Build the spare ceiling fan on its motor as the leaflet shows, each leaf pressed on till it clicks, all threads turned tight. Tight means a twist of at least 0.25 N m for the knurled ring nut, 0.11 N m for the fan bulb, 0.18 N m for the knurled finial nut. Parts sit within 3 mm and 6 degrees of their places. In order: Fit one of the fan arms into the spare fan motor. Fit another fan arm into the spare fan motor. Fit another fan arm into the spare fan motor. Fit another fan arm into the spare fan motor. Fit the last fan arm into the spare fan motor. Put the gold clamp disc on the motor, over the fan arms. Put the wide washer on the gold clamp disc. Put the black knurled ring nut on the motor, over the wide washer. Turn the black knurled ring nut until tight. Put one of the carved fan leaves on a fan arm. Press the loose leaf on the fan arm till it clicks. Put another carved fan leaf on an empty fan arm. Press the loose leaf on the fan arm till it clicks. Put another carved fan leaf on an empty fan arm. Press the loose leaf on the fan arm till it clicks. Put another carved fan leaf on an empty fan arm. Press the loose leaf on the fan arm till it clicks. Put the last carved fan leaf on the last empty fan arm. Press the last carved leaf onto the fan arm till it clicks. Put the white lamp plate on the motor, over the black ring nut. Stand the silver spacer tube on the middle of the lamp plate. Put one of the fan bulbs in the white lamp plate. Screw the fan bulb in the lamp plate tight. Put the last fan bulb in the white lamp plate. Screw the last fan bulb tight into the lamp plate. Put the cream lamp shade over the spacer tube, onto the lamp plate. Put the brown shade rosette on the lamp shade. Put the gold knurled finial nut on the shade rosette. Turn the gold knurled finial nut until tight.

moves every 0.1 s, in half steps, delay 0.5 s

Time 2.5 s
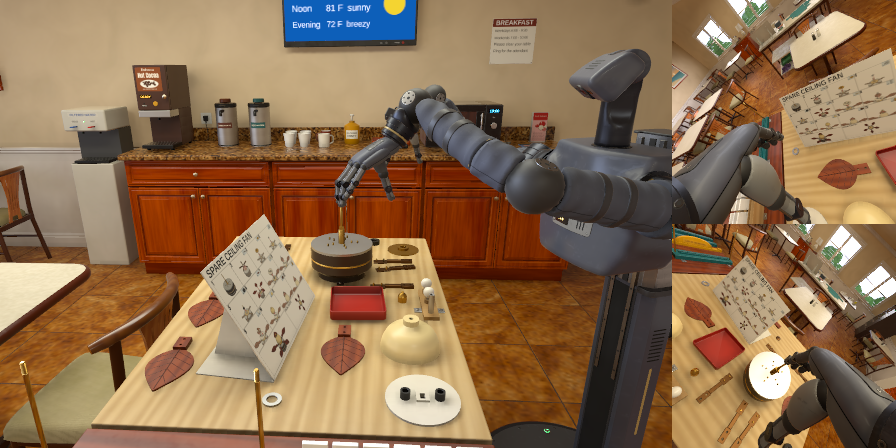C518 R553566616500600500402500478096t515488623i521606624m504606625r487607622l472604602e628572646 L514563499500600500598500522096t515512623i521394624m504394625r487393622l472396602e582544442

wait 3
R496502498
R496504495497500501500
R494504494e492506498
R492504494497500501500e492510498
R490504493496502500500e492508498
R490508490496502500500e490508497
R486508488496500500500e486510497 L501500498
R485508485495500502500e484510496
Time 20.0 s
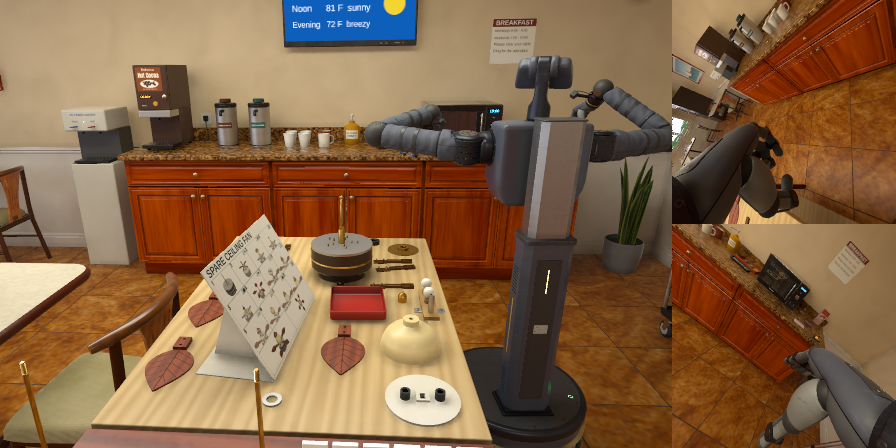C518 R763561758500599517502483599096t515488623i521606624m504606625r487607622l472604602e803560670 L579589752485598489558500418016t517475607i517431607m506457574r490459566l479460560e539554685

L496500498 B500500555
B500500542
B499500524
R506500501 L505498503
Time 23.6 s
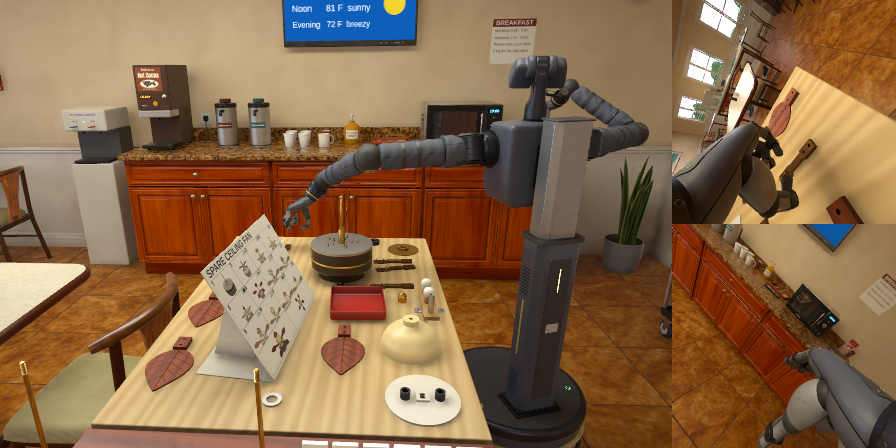C518 R730561776496599517478483596096t515488623i521606624m504606625r487607622l472604602e790560700 L459646677496593464599499487016t517475607i517431607m506457574r490459566l479460560e527566629

hold
L500516500
L500532500
L499544502
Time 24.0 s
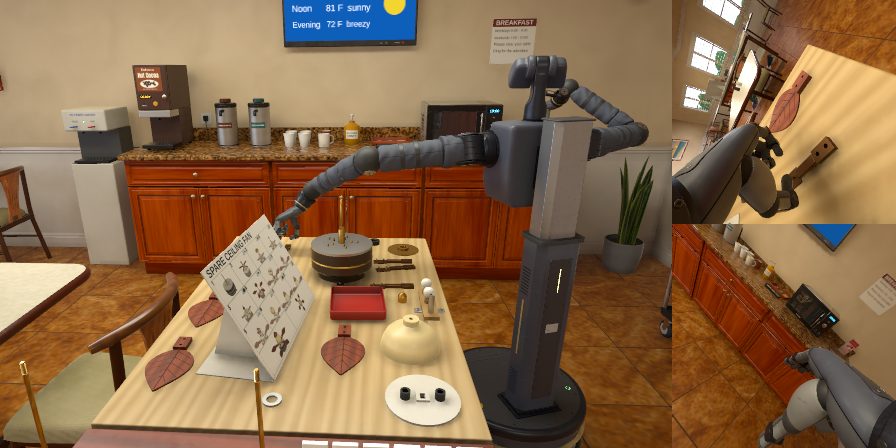C518 R730561776496599517478483596096t515488623i521606624m504606625r487607622l472604602e790560700 L451652670498593463600500493016t517475607i517431607m506457574r490459566l479460560e527569634

L497548501497500501500
L500542500
L502530501
L500516500
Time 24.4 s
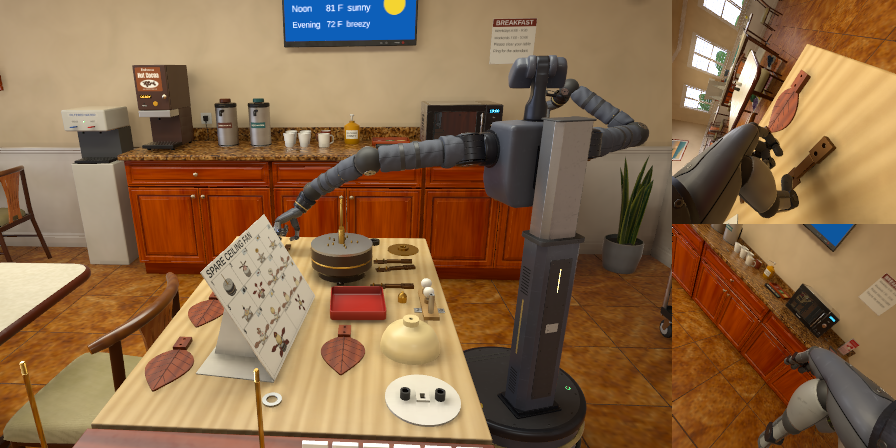C518 R731561776496599517478483596096t515488623i521606624m504606625r487607622l472604602e790560700 L451654670497593463600500493016t517475607i517431607m506457574r490459566l479460560e527569635

hold
hold
hold
Lt501495500i501505501
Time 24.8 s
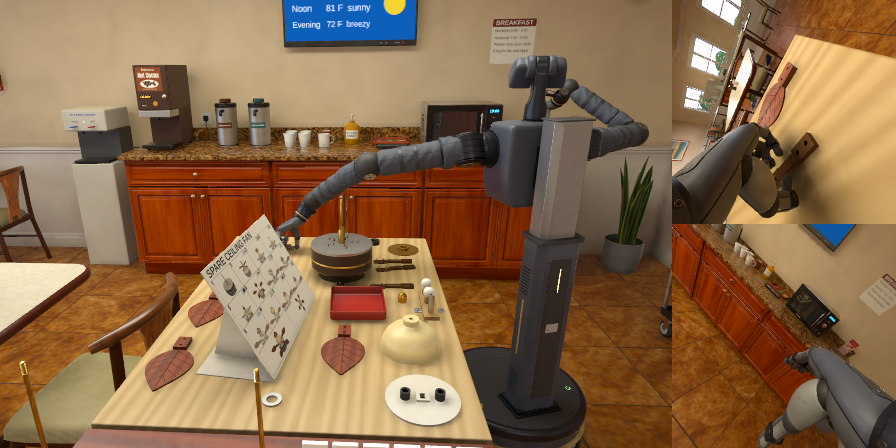C518 R730561776496599517478483596096t515488623i521606624m504606625r487607622l472604602e790560700 L451664670497592462600500493016t517475607i517431607m506457574r490459566l479460560e528574641

hold
Li501505500
Li500505500
Lt500499500i500505500
Lt500498500i500505500
Lt500497500i501505500
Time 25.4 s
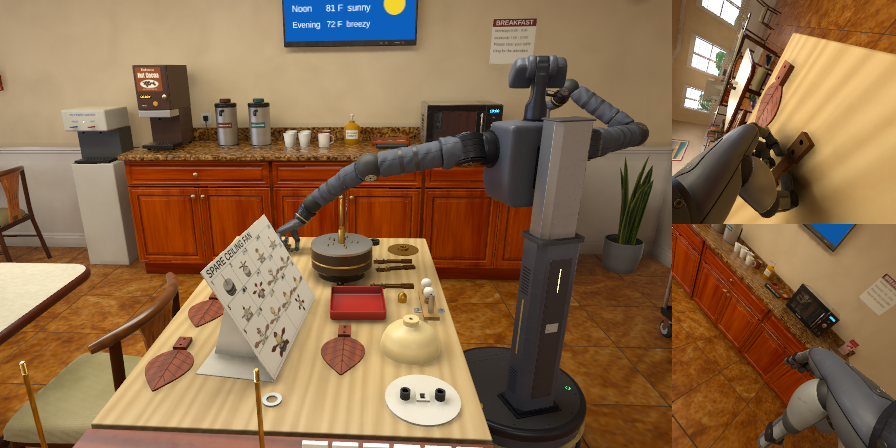C518 R730561776496599517478483596096t515488623i521606624m504606625r487607622l472604602e790560700 L451665670497592462600500493015t517474607i517432608m506457574r490459566l479460560e528576642

Li500500499
Lt500499498i500502498m500500499r500500499l500500499
Lt501496497i501505497m500500497r500500497l500500498
Li501506497l501500497
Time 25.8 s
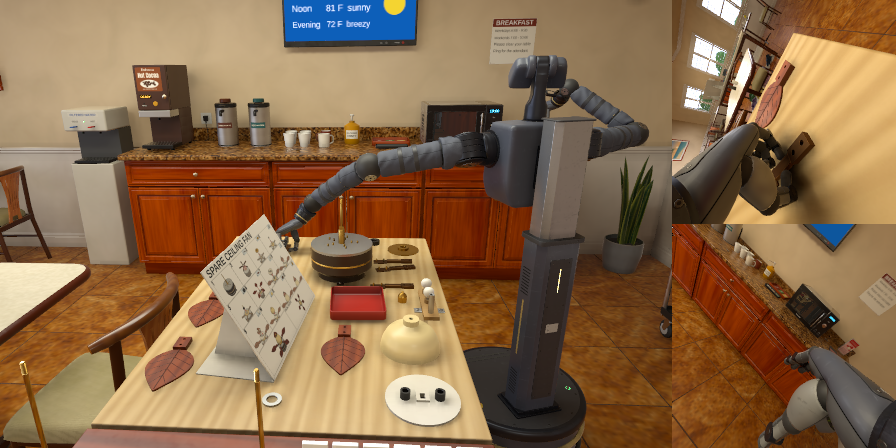C518 R730561776496599517478483596096t515488623i521606624m504606625r487607622l472604602e790560700 L451665670497592462600500493007t518470607i518439608m506457574r490459566l479460560e528576642

Lt500498499i500503499m500500497r500500497
Lt500499499m500500497r500500497l501499498
Lm500500497r500500497l500500498
Lm500500497r500500497l500500498
